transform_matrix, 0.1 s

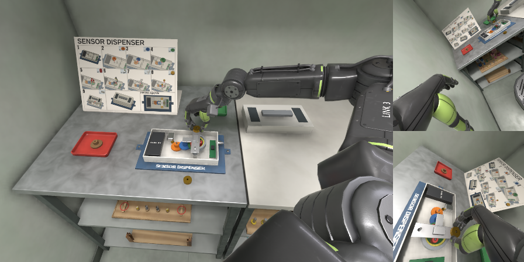R 477 -333 876, 1 0 -100, 90 44 1, 19, tips 17 30 124, 25 64 126, 6 64 125, -10 43 56, -22 42 51. L 268 414 1075, 0 0 -100, -85 53 0, 96, tips 15 12 123, 21 -106 124, 4 -106 125, -13 -107 122, -28 -104 102. Base. Head -36 45. Camera 86 -47 1343, 57 -41 -71, -59 -81 0
right matrix: -0.444 0.896 0.007 0.477 0.896 0.444 0.001 -0.333 -0.002 0.007 -1.000 0.876; gripper: 0.019; thumb: 0.017 0.030 0.124; index: 0.025 0.064 0.126; middle: 0.006 0.064 0.125; ring: -0.010 0.043 0.056; little: -0.022 0.042 0.051
left matrix: -0.526 -0.850 -0.002 0.268 -0.850 0.526 0.000 0.414 0.001 0.002 -1.000 1.075; gripper: 0.096; thumb: 0.015 0.012 0.123; index: 0.021 -0.106 0.124; middle: 0.004 -0.106 0.125; ring: -0.013 -0.107 0.122; little: -0.028 -0.104 0.102
base: 0.000 0.000 0.000
head: -0.628 0.788

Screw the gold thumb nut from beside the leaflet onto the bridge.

right matrix: -0.166 0.986 0.006 0.477 0.986 0.166 -0.001 -0.333 -0.002 0.005 -1.000 0.877; gripper: 0.004; thumb: 0.016 0.040 0.122; index: 0.023 0.057 0.124; middle: 0.006 0.058 0.123; ring: -0.010 0.042 0.056; little: -0.021 0.041 0.051
left matrix: -0.526 -0.850 -0.002 0.267 -0.850 0.526 0.000 0.414 0.001 0.002 -1.000 1.075
head: -0.625 0.788
